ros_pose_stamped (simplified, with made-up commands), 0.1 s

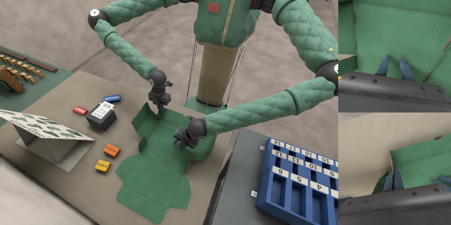R 677 -136 71, 9 5 -99, 4 100 6, 2. L 804 30 21, 0 -40 -92, 0 92 -40, 29. Base. Camera 1186 188 781, -56 -30 -77, -43 90 -3
right_pose: {position: {x: 0.6765, y: -0.1357, z: 0.0711}, orientation: {x: 0.019, y: 0.998, z: 0.028, w: 0.046}}
right_gripper: {position: 0.0021}
left_pose: {position: {x: 0.8036, y: 0.0302, z: 0.0214}, orientation: {x: -0.001, y: 0.979, z: -0.204, w: 0.001}}
left_gripper: {position: 0.0293}
base: {forward: 0.0000, left: 0.0000, turn_left: 0.000}

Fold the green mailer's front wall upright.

right_pose: {position: {x: 0.6894, y: -0.1353, z: 0.0718}, orientation: {x: 0.025, y: 0.999, z: 0.029, w: -0.029}}
right_gripper: {position: 0.0005}
left_pose: {position: {x: 0.8020, y: 0.0290, z: 0.0120}, orientation: {x: 0.002, y: 0.978, z: -0.208, w: -0.002}}
left_gripper: {position: 0.0300}
base: {forward: 0.0001, left: 0.0000, turn_left: 0.000}
